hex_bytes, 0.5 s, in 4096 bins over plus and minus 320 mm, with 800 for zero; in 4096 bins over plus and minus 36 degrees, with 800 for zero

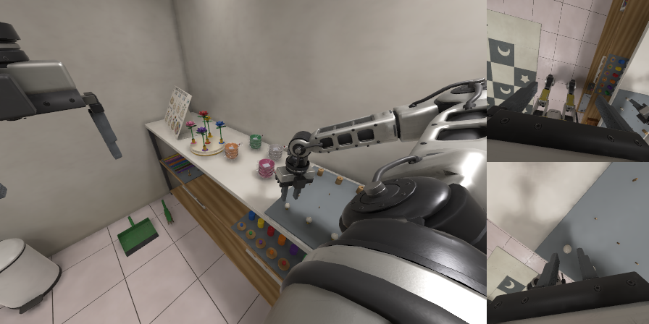R 164 428 402, 0 100 0, 98 0 20, 34. L -247 131 179, 0 100 0, 71 0 71, 110. Base. Head -45 35. Camera 502, 0 57 82, 100 0 0

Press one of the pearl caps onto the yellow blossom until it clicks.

7ED7F08EA8008018ACAFD800800800800800800000800800800800800
